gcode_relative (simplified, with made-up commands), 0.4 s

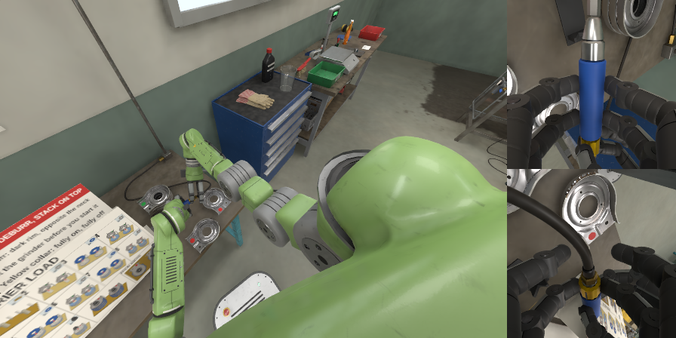R 532 -42 165, -48 37 -80, -83 9 54, 36, tips 19 -26 147, 18 26 146, -18 14 147, -18 -18 148. L 534 26 161, 62 -12 -78, 79 7 61, 16, tips 19 16 146, 18 -16 146, -18 -16 146, -18 16 146. Base. Camera 95 -43 850, 49 -35 -80, -57 -82 0

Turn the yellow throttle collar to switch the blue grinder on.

T2 G91 G1 X-0.2 Y-0.2 Z-0.4 A0.0 B0.0 C0.0 S1.2
